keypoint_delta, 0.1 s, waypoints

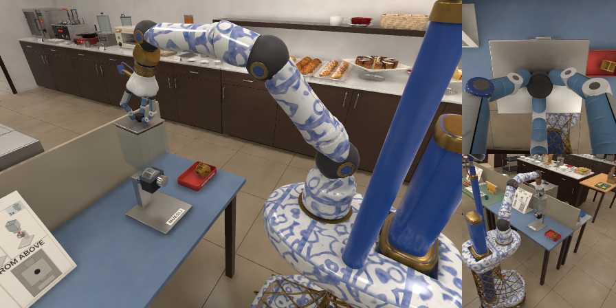R -292 332 750, -31 94 12, 83 21 52, 25, tips 0 -19 146, 18 11 147, -18 11 146. Base. Camera 761, 0 54 84, 100 0 0

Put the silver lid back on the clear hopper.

R501504500513502509490496494t500508496i488492494m511495495 B500499500
